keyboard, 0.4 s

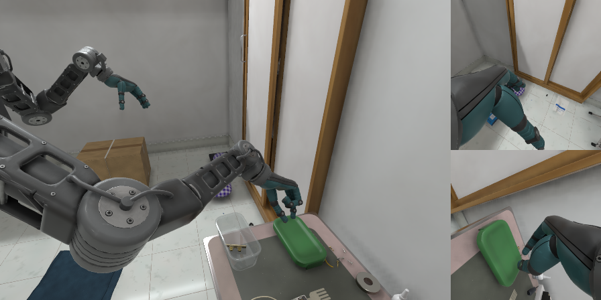R 170 472 477, 26 82 -52, 88 2 48, 5, tips 15 33 124, 15 61 126, 7 43 74, -10 40 66. L -365 264 880, 35 85 -40, -53 -17 -83, 96, tips 15 12 123, 21 -106 124, 4 -106 125, -13 -107 122. Base. Camera 572, -1 47 88, 100 2 0

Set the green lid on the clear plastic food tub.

R> d25 f10 w5 e10 l1
